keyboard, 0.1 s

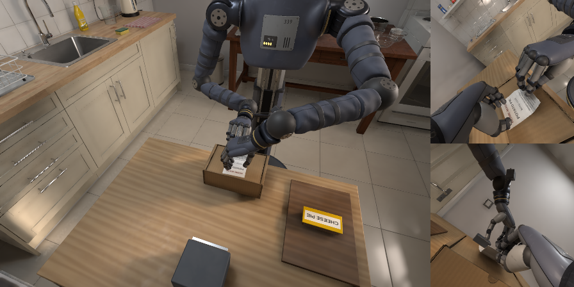R 81 567 575, -25 58 -78, -17 -82 -55, 0, tips 15 41 123, 22 51 125, 4 52 125, -13 47 120, -27 49 109. L 69 557 497, 0 100 0, 95 0 -31, 30, tips 15 -24 124, 21 -69 125, 4 -70 125, -12 -70 122, -27 -72 109. Camera 680, -1 69 73, 100 1 0

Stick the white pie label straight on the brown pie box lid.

R> w1 L> a2 f7 w1
